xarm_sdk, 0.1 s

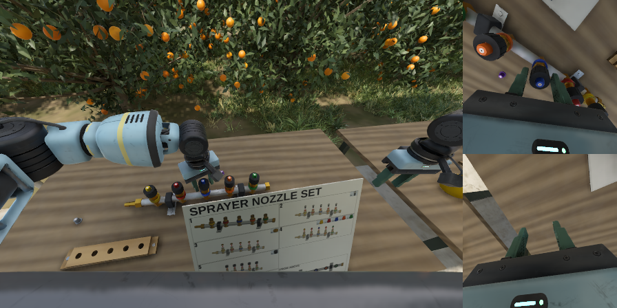R 418 -479 167, 0 0 -100, 1 100 0, 51. L 449 96 110, 0 0 -100, -51 86 0, 45. Base. Camera 153 0 569, 69 0 -72, 0 -100 0
right.set_servo_cartesian([418.4, -479.4, 166.8, -179.8, 0.1, 179.6])
right.set_gripper_position(391)
left.set_servo_cartesian([449.1, 95.6, 110.5, -180.0, 0.2, -149.1])
left.set_gripper_position(345)
base.move(0.0, 0.0, 0.0)

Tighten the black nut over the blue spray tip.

right.set_servo_cartesian([418.4, -479.4, 166.9, -179.8, 0.1, 179.6])
left.set_gripper_position(183)
base.move(-0.1, 0.0, 0.0)
